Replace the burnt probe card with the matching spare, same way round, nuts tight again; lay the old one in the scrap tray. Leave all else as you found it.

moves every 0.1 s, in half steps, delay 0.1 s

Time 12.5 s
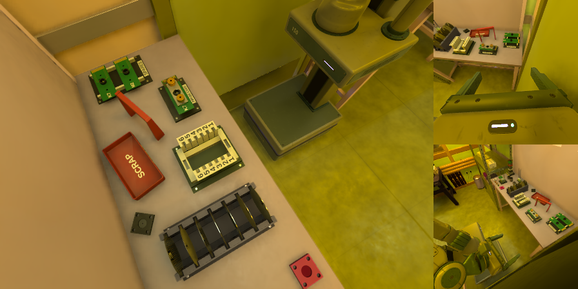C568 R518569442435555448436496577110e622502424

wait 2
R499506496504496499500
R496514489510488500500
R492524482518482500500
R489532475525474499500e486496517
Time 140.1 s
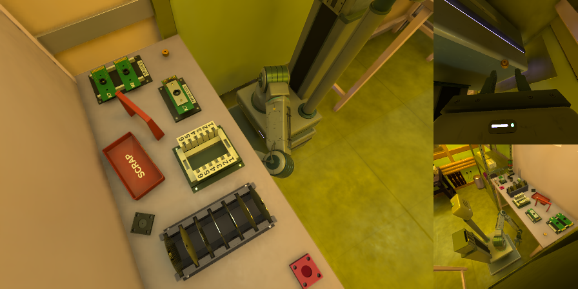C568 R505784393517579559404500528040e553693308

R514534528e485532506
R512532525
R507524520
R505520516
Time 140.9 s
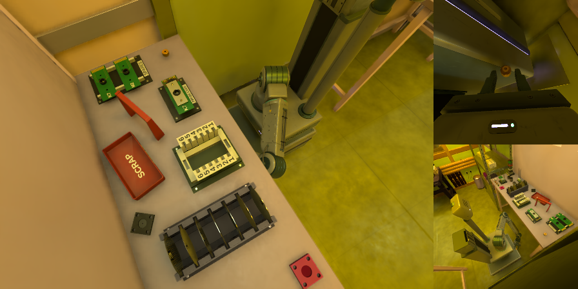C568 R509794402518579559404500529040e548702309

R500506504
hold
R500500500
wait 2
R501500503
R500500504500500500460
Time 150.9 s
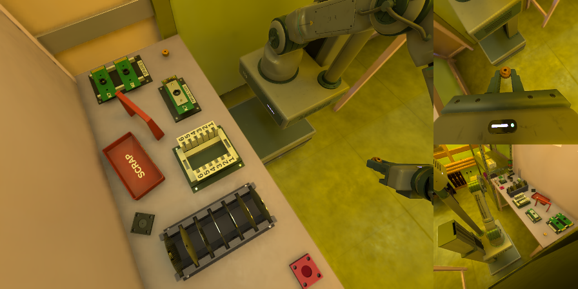C568 R604636293494583555600506502022e581558340

R499460502e500458500
R500460500e500458500
R500456500e500458500
R500458500e500458500
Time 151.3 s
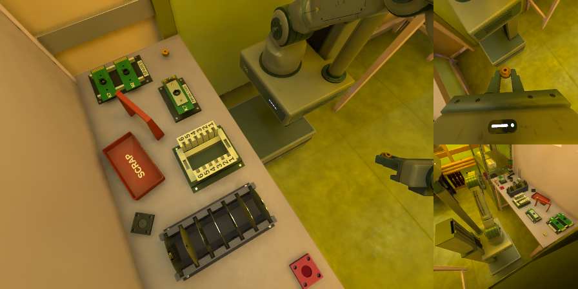C568 R604627293494583555600506502022e581549340

R500456500e500458500
R500456500e500458500
R499458502e500458500
R499460502e500458500
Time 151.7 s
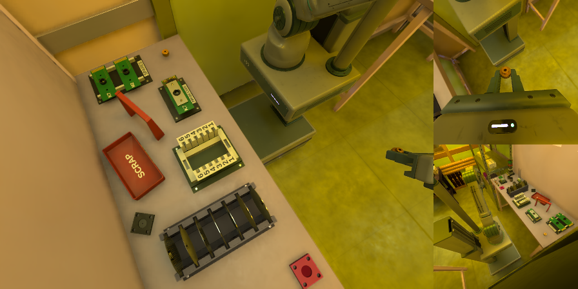C568 R604618293494583555600506502022e581540340

R500460500e500458500
R500464500e499460497
R500470500e502464496
R498478499e501474498
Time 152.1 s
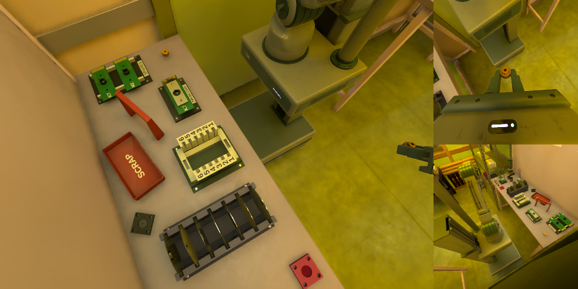C568 R604610293494583555600506502022e581532340

R500486500e500484500
R499494502
hold
hold
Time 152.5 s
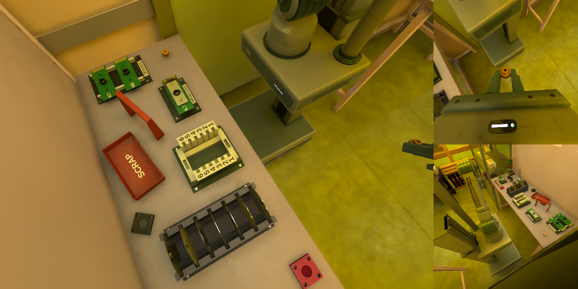C568 R604607293494583555600506501022e582528340

hold
R498498499
R488498498499502502500
R468500492497506501500
R441500486494512499500
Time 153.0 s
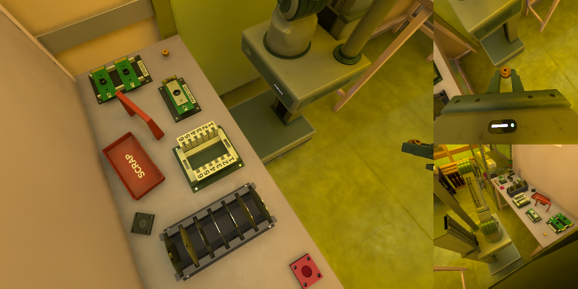C568 R603607292494583555600506501022e581528340

R415500481492516498500
R388500480491520500500
R364502486488524500500
R342502494487528502500
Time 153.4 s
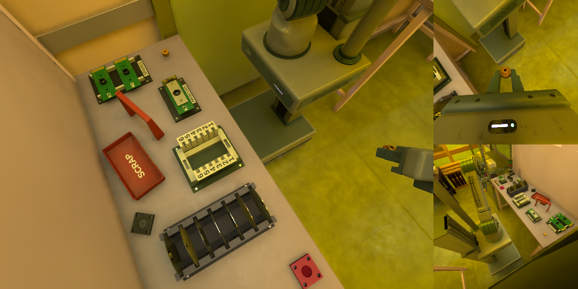C568 R587608288500586551599506490022e573525340

R323500508485532503500
R307502525484534505500
R297502547484538505500
R294502570483540507500
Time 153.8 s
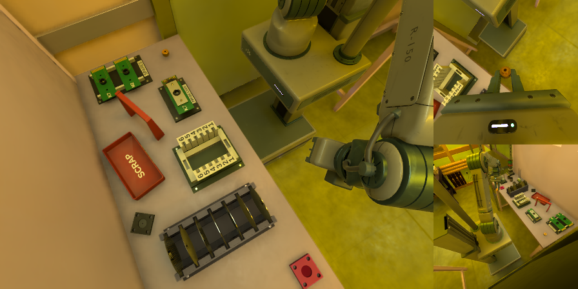C568 R550608289509591540594505467022e558519346

R297500593482540508500
R307500616484540509500
R323502638485542510500
R342504653487542511500
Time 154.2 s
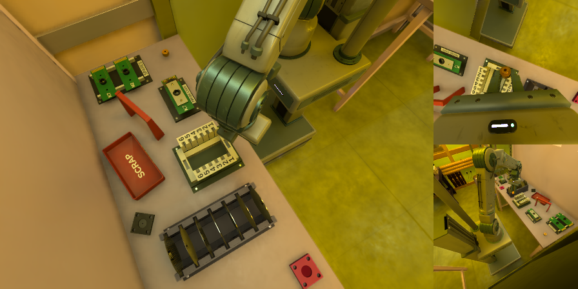C568 R508609307514596524580503440022e543512358

R366504664486540513500
R392506669489538512500
R417506666491536513500
R439508658492534511500
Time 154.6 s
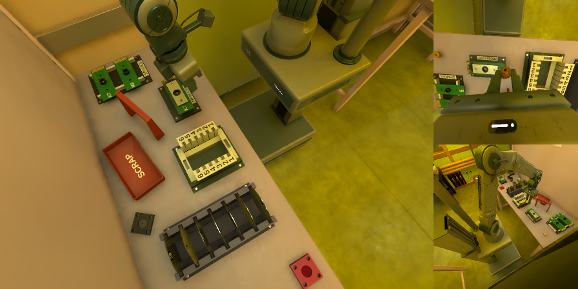C568 R478610340512599510558502419022e536507374

R460508645494530511500
R476506628495526509500
R487506607496522507500
R494506586497518505500
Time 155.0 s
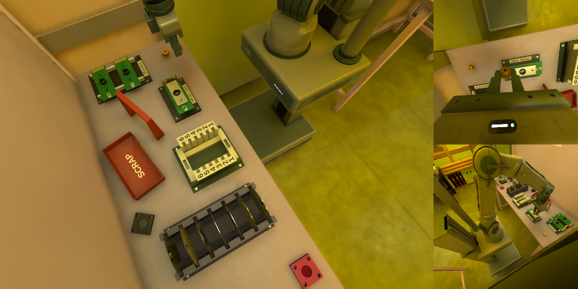C568 R468612371506600503538500408022e536503386

R498504563499514506500
R501502539500510504500
R501502519
hold
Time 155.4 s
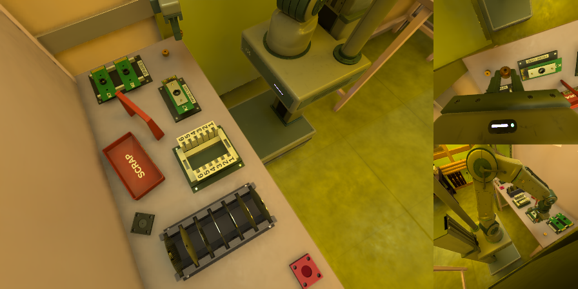C568 R467613385502600501528500404022e538502392

hold
hold
hold
R487508495499504511500
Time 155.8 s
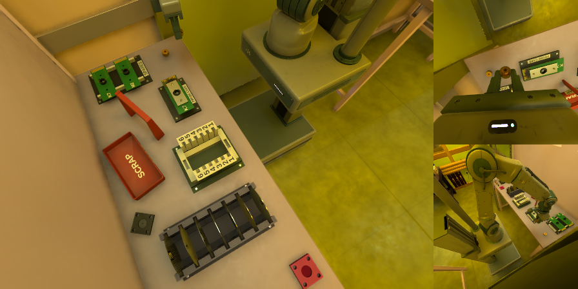C568 R467613386502600501528500404022e537502391

R472518494497510521500
R462526491494514531500
R454532489493514537500
R450534487491514541500
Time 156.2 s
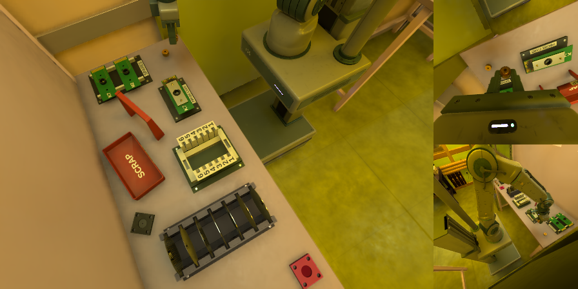C568 R461617385485599499520502402022e537502391

R450534487491516541500
R454536489491514538500
R457536491492512536500
R462542495494510533500
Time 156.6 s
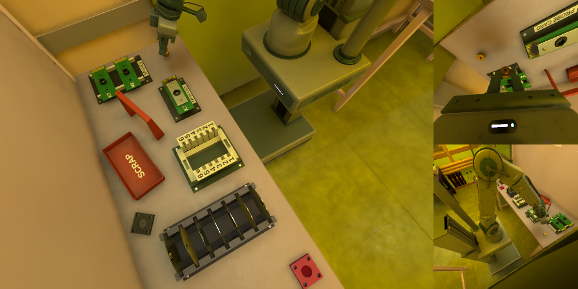C568 R451625382458591496509500400022e534504389

R466550495495508529500e428522520
R470558493496508528500e417530510
R481556490498504520500e425532496
R493546496501500510500e444528490
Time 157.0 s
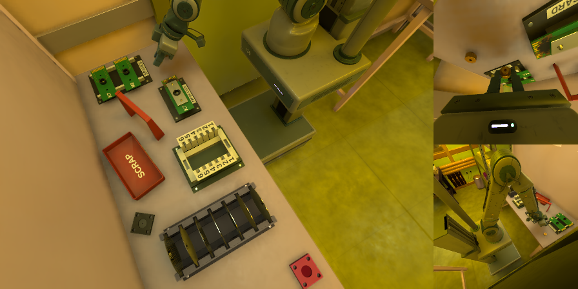C568 R444636381441580497503499400022e519508391

R498526499
hold
hold
hold
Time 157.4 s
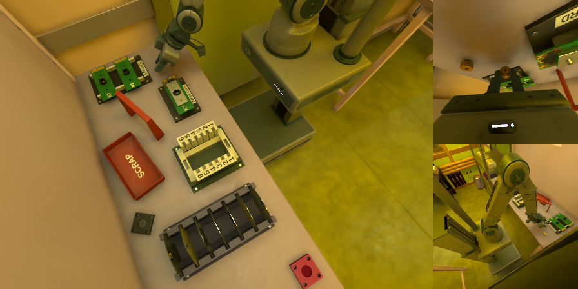C568 R444641381439579498503500400022e512512390

R500508500
R502516501
R500520500
R499518502
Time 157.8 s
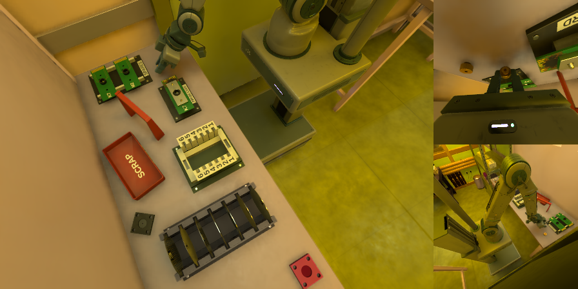C568 R444643381439579498503500400022e510513389

R499514502
R502508501502500501518
R500502500
R500502500
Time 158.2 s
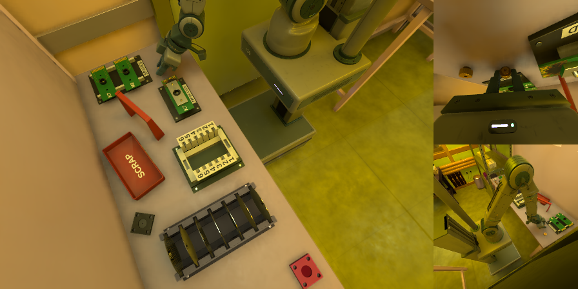C568 R444645381438579498504500400038e507515389

hold
hold
hold
R500482500
R500466500501498498500
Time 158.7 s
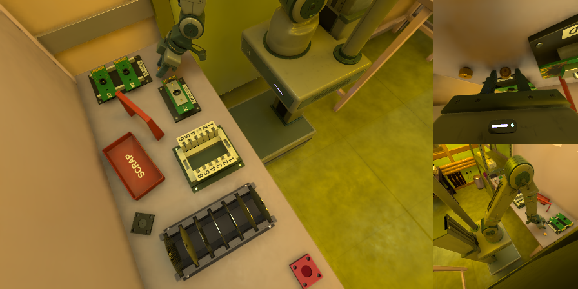C568 R444645381438579498504501400040e507515388

R502462501511486492500
R502472501522472485500
R500484500533452477500
R502494501541434470500
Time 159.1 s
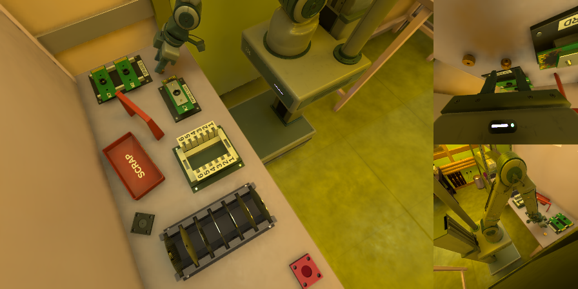C568 R444639381443582498514508401040e515511388

R502498501541422466500
R502500501538418464500
R502502505533418464500
R503502504529416463500
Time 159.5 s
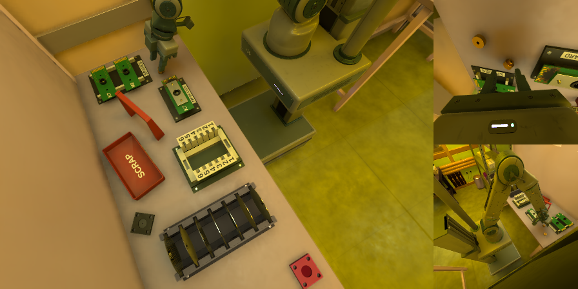C568 R444638381465594498565523428040e515510388

R504502502522414464500e463516530
R504500502516412463500
R504502502509412462500
R502502501502412462500
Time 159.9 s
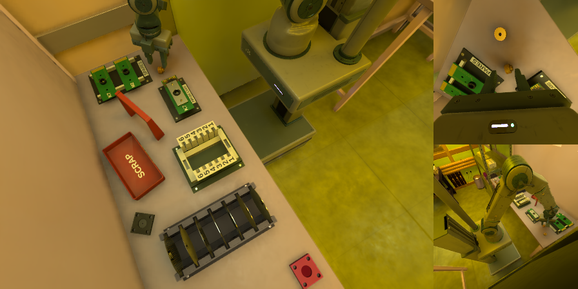C568 R445638381491600500598509484040e508514395

R502502501496412461500
R504500502491412463500
R504500502484412462500
R504500502480414462500
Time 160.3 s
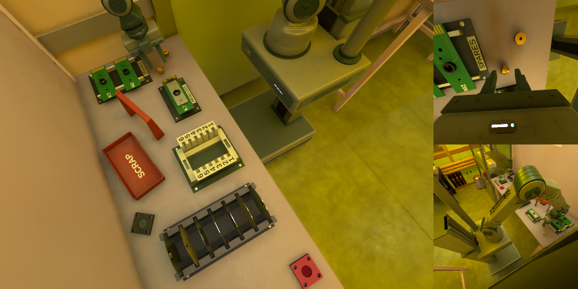C568 R445638381518598500587484547040e497521402

R502502501474416461500
R503502499468418462500
R503504499464424462500
R503506499464432465500
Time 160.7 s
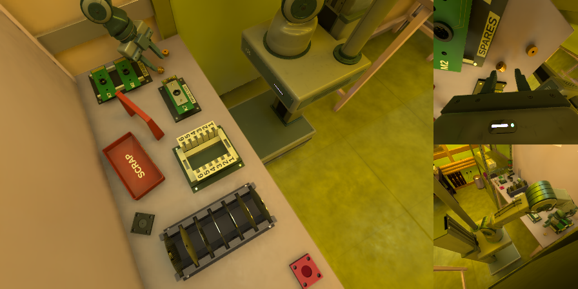C568 R446638381544590501537481591040e486532408

R502510501471450473500
R502514501479470484500
R502510501489486492500
hold
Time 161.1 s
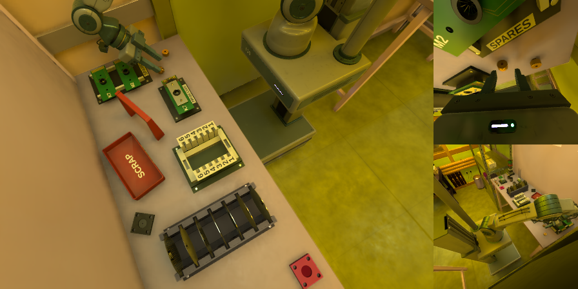C568 R446640381559580502498499600040e477543412

hold
hold
R501508494502498501500
R503518490501496503500
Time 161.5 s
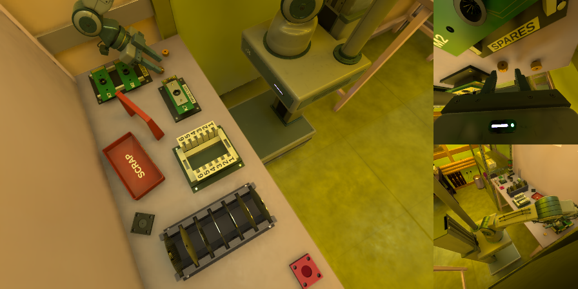C568 R446640381560580502496500600040e477544412

R503526490499496502500
R502524496500498500500
R500518500
R500508500
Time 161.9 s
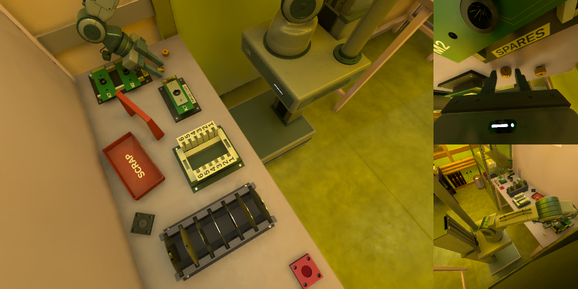C568 R447645380560580504494500600040e475546411

hold
hold
R500504500500500500460
hold
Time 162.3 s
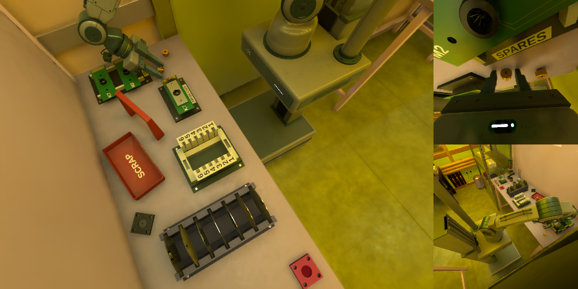C568 R447646380560580504494500600040e475546411

hold
hold
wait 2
R501486503
R500470504504502502500
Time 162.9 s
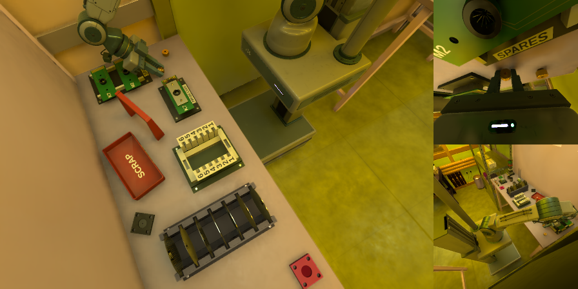C568 R447646379560580503494500600022e475547411

R499470506516508516500
R494482511528516531500
R492492514536520542500
R490496515538524548500
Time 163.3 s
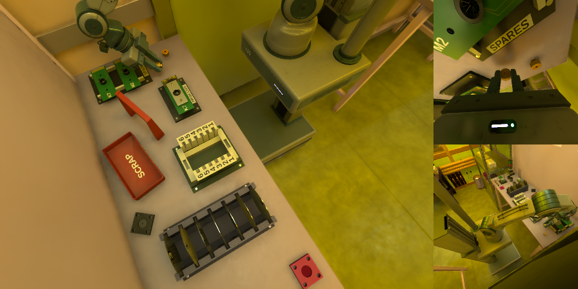C568 R446641381548587511503486599022e480539408

R490498515539526551500
R490498515536528551500
R490498515532528554500
R489496517529526556500
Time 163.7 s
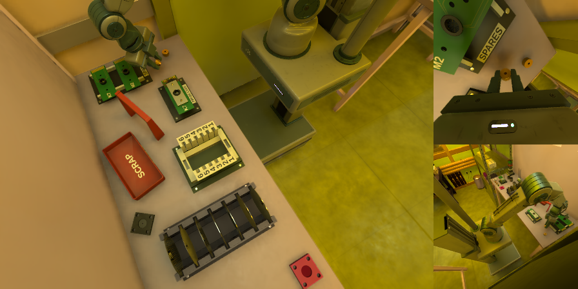C568 R444641385519594530531466589022e490527399

R490496515526526557500
R491496513525526559500
R489496512522526560500
R489494512519524561500e536496422
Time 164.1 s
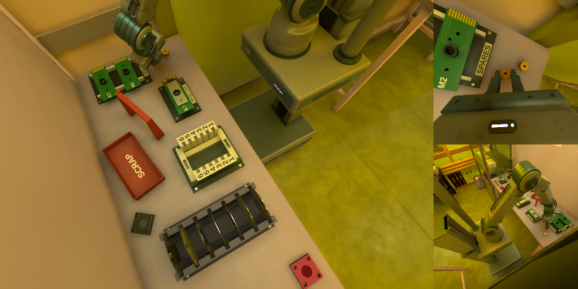C568 R442641388488587547561469573022e499521386

R491496513516524563500e531506417
R492498511512522561500e524516418
R495506509510516549500
R497510505505510532500
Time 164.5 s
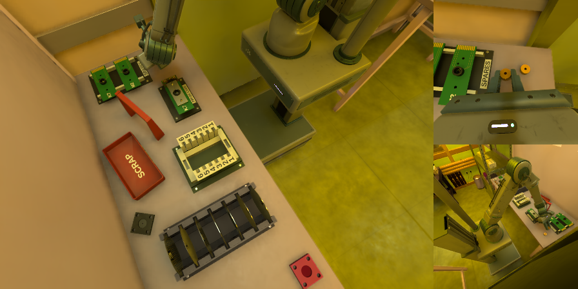C568 R440640391462571560580493559022e505522370

R498508504502504517500
hold
hold
R500500500500502500500
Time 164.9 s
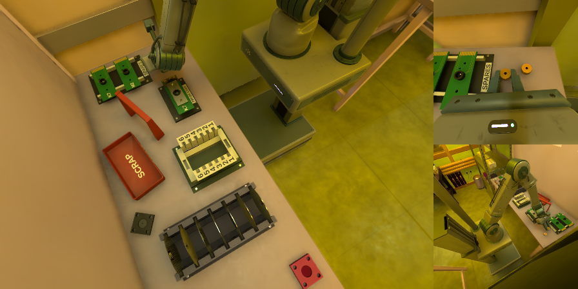C568 R440642392456565562582501557022e506525363

hold
hold
R499508502
R499514502501500498500
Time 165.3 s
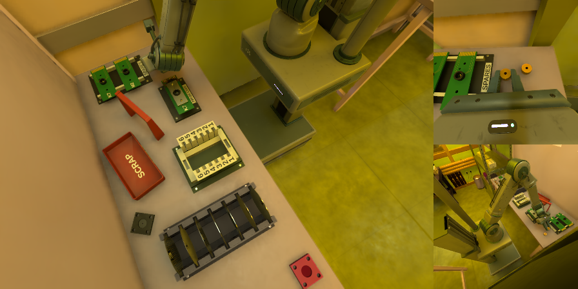C568 R440642392457565562582501557022e506525363

R499516502
R500514500
R502510501
R500506500500500500518
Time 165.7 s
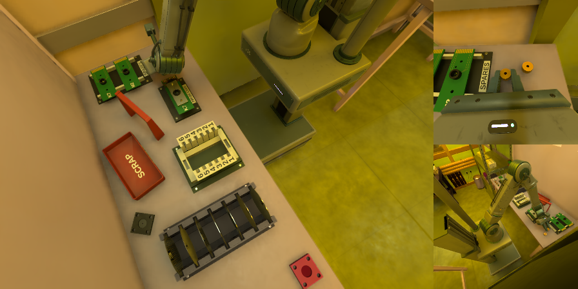C568 R439645392457565563583500556022e504527362

hold
hold
hold
hold
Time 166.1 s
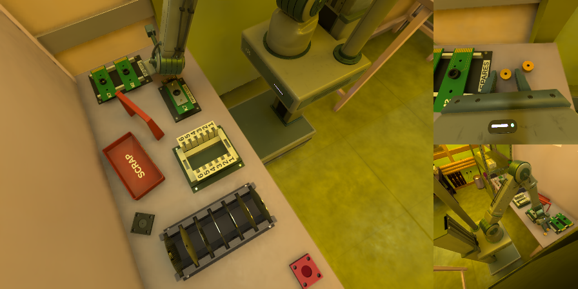C568 R439646392457565563583500556040e503528361

hold
R500484500
R502466501
R504446497498500499500
R508436489493500496500
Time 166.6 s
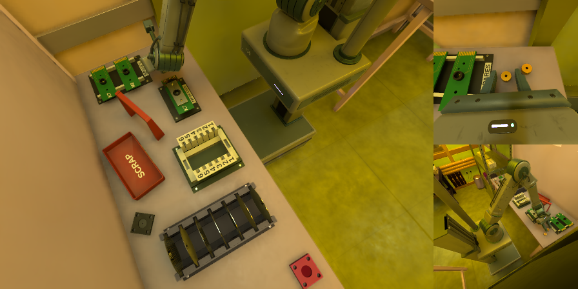C568 R440641392457565563582500557040e505525363

R521436466481502490500
R537446440468504480510
R548470419457504474500
R558494406451506469500
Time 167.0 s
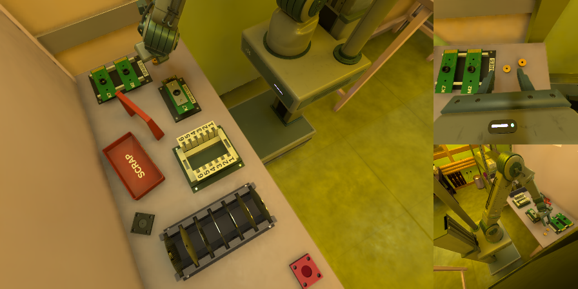C568 R445629383465579551583501555050e515514374

R560508398447506467500
R559510395446506466500
R556508405451506469500
R548508417457506470500
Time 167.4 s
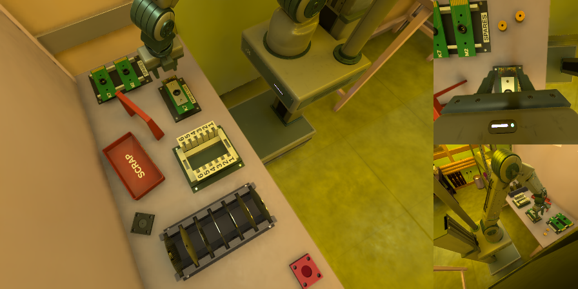C568 R458629362487597519586501551050e518510384

R535512439469504478500
R520514463480502487500
R510510482
hold
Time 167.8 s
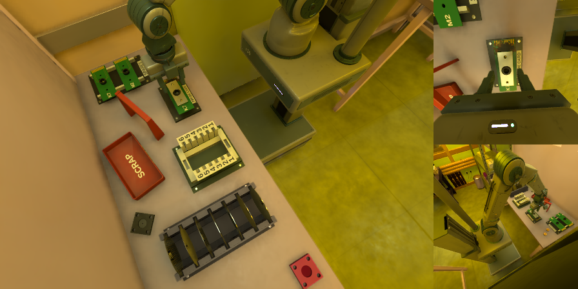C568 R464631351500600500587500549050e516510388

R501502498
hold
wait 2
R503514499
R504528500
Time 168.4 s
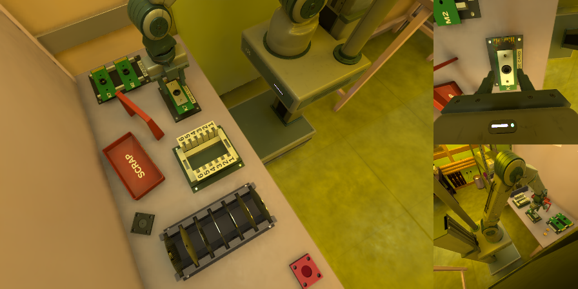C568 R464631351500600500587500549050e515510388

R503536499
R500530500
R500520500498500499500
R500510500
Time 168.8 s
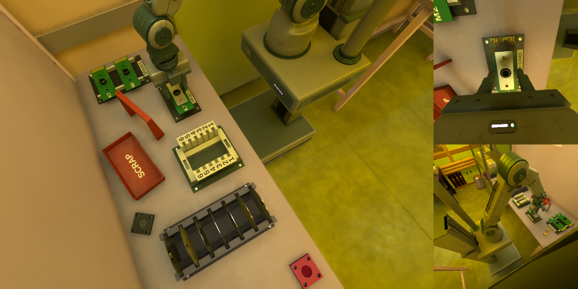C568 R465638350501600500587500549050e512513386

hold
hold
R500502500500500500460
R500502500500500500460
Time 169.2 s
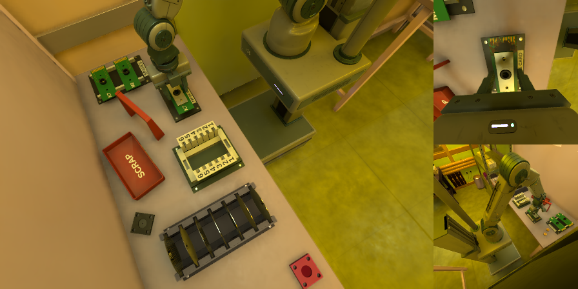C568 R465639350501600499587499549050e511513386

R500502500500500500464
hold
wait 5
R500490500
R500478500
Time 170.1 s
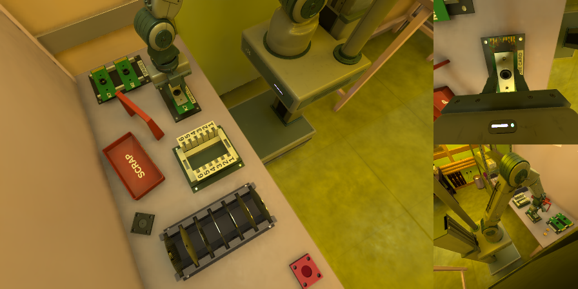C568 R465639350501600499587499549035e511513386

R500468504
R501468512
R500474538
R499480570
